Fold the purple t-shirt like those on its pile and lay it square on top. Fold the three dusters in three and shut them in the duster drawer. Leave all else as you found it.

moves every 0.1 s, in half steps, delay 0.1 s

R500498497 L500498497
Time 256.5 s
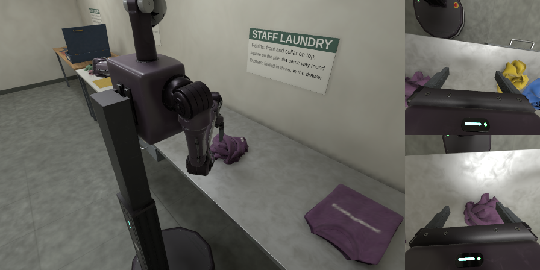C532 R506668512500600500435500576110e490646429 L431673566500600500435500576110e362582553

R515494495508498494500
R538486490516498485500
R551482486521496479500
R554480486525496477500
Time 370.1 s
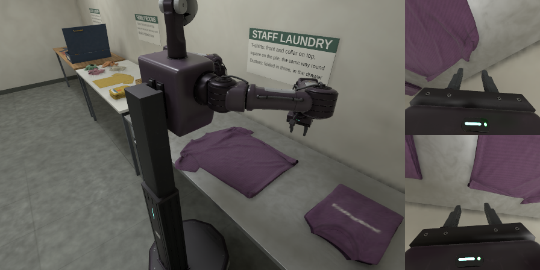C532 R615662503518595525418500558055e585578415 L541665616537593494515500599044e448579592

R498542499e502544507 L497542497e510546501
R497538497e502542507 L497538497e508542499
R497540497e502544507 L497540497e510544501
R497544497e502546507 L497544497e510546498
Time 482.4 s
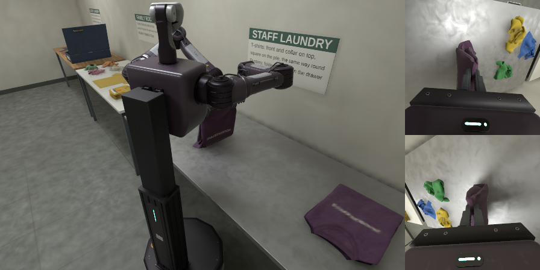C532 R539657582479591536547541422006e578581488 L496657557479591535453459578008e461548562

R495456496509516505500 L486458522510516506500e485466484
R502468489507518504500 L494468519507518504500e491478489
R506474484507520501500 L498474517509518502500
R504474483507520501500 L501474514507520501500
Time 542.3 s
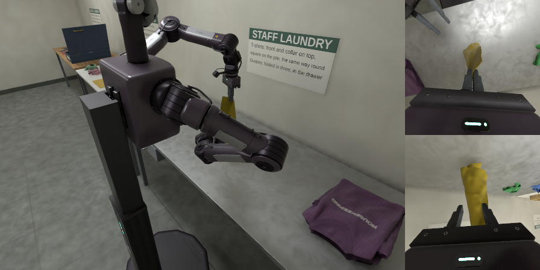C532 R516662494539551577410504543045e543607390 L531624529500600500462500593002e458538544

R478510529521520491500e432594542 L513496500498476499500e517496483
R478508529521520491500e421586530 L513498500498476499500
R481506526521520491500e413578509 L511500502501476498500
R490506518512514495500e436550495 L506510500500484500500
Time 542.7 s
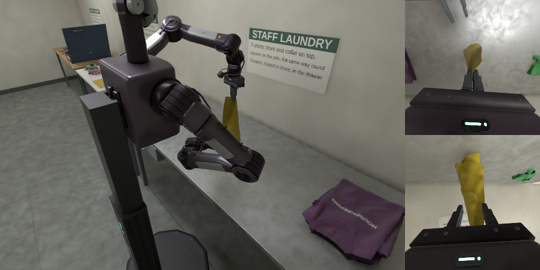C532 R512664500553537576418501557045e529628400 L534624529500600500445500584002e461538541

R500504513e472518492 L500518500
R504502511e492504493 L500520500
R505502507e498502493 L498520499
R502500504e500500494 L497512497
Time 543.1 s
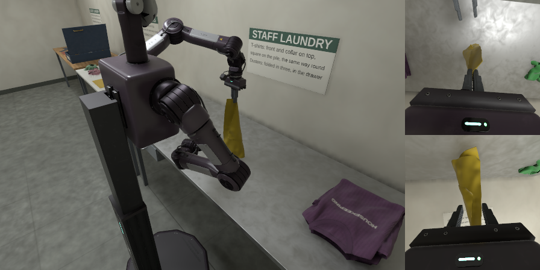C532 R512666503559531575421500562045e520635399 L535627530500600500439500580002e463540540

L496502499
hold
hold
hold
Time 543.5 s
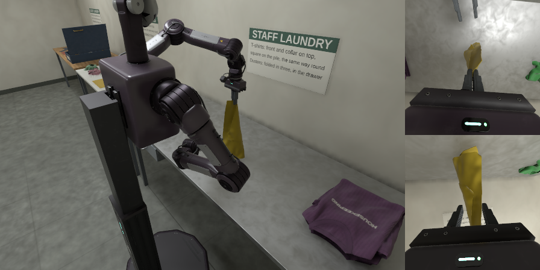C532 R512666504558531575421500562045e519635398 L535629529500600500440500580002e463541541

hold
R500500500 L499500502
R502500501
hold
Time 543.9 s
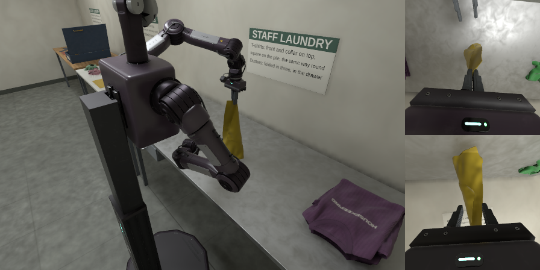C532 R512666504558531575421500562045e519635398 L535629530500600500440500580002e463541541

hold
hold
hold
hold
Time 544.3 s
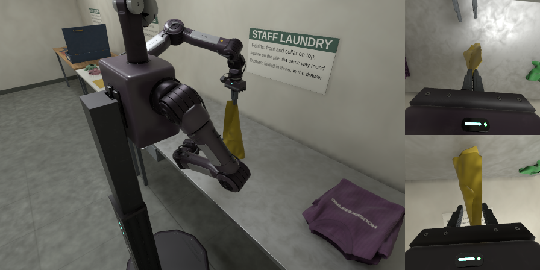C532 R513666504558531575421500562045e519635398 L535629530500600500440500580002e463541541

L497498500
hold
hold
hold
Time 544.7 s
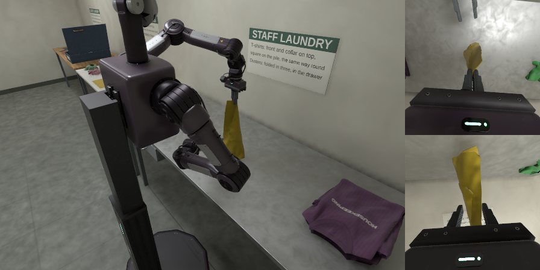C532 R513666504558531575421500562045e519635398 L535629530500600500440500580002e463541541

hold
hold
hold
hold
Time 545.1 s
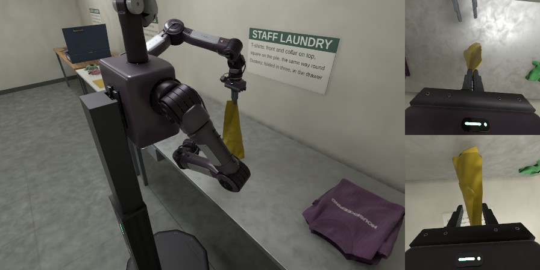C532 R513666504558531575421500562045e519635398 L535629530500600500440500580002e463541541

hold
hold
hold
hold
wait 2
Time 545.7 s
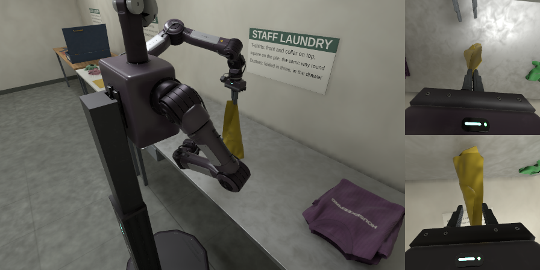C532 R513666504558531575421500562045e519635398 L535629530500600500440500580002e463541541

hold
hold
hold
hold
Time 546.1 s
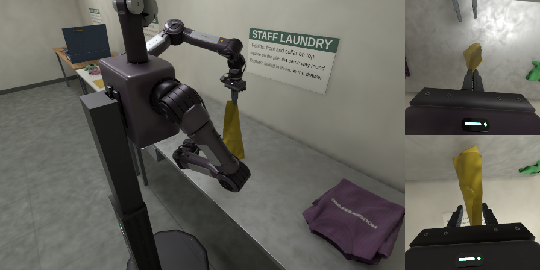C532 R513666504558531575421500562045e519635398 L535629530500600500440500580002e463541541

hold
hold
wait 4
R499500502501502498497
R505504515504510495497e472520518
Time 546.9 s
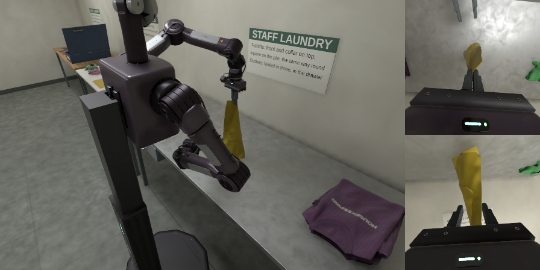C532 R513666504558531575421500562045e519635398 L535629530500600500440500580002e463541541

R511506530507520492500e443536533
R513508537508526491500e427540542
R514510539508526491497e423534547
R516510537508526491500e423528550
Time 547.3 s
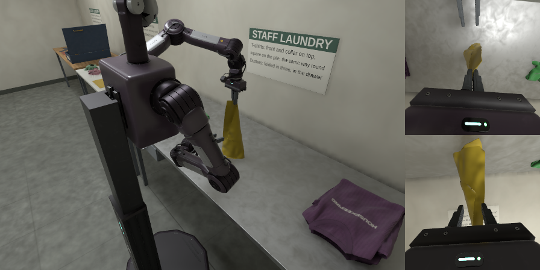C532 R515668510569525568430500571042e509641404 L536629530500600500440500580002e463541541

R515510534508526491497e419520554
R513510535508526491500e416514557
R514508533507524492500e421506558
R520506525504514495500e449500538
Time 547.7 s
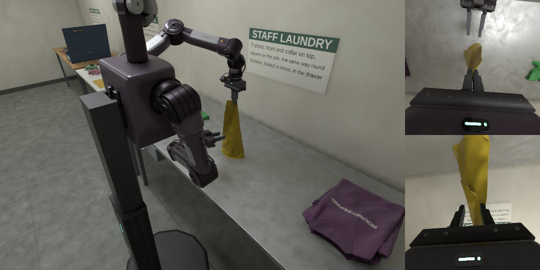C532 R519670518583516554445500584036e491646416 L535629530500600500440500580002e463541541

R526506519e477498514
R529506515e488500505
R532502515e489500506
R532502515e491500508
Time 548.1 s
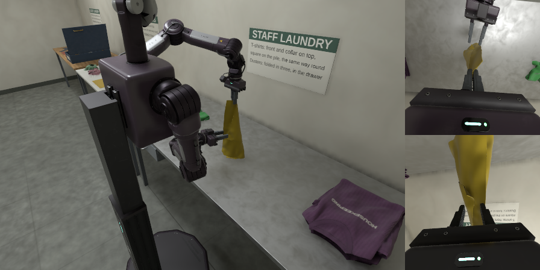C532 R525672524586513549451500587036e483646421 L535629530500600500440500580002e463541541

R528504516e492500509
R527504518
R527502515
R518500507
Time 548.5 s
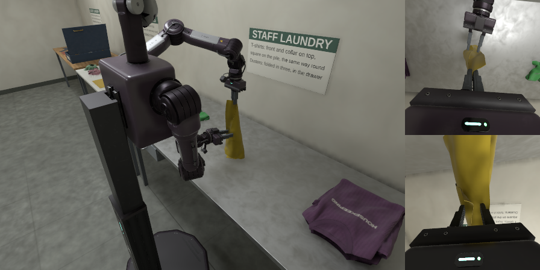C532 R533673528586513549451500587036e482646424 L535629530500600500440500580002e463541541

hold
R500498497
hold
hold
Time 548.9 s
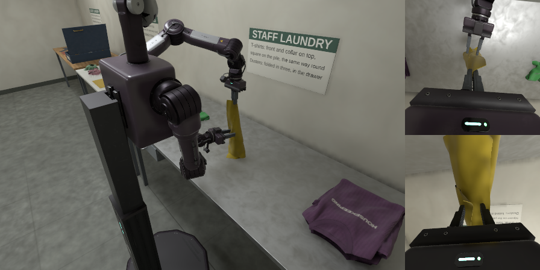C532 R534673529586513549451500587036e483645424 L535629530500600500440500580002e463541541

hold
hold
hold
hold
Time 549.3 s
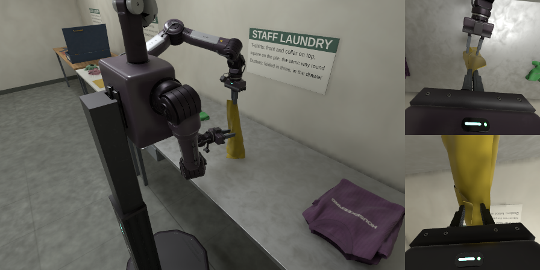C532 R534673529586513549451500587036e483645424 L535629530500600500440500580002e463541541

hold
hold
hold
hold
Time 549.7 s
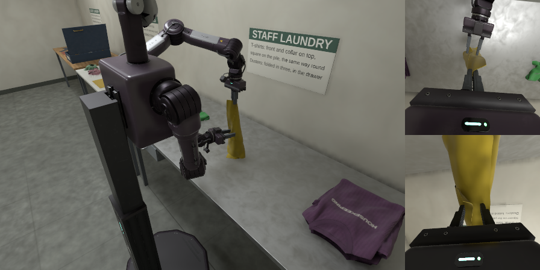C532 R534673529586513549451500587036e483645424 L535629530500600500440500580002e463541541

hold
hold
hold
hold
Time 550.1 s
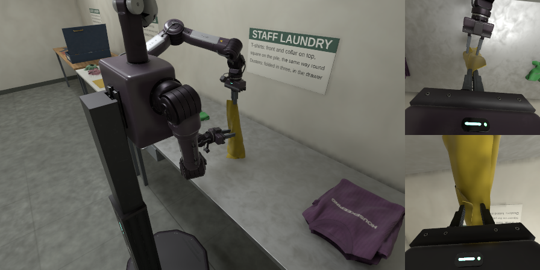C532 R534673529586513549451500587036e483645424 L535629530500600500440500580002e463541541

hold
hold
hold
hold
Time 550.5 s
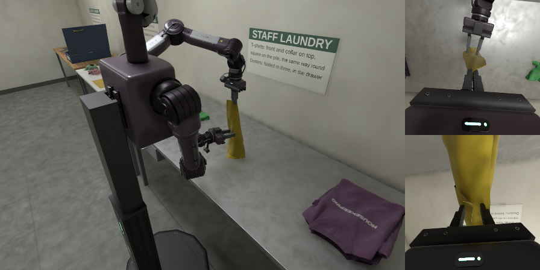C532 R534673529586513549451500587036e483645424 L535629530500600500440500580002e463541541

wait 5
R501498498500500500497
R503498500
R503498500500500500497
R503498500500500500497
R504498498
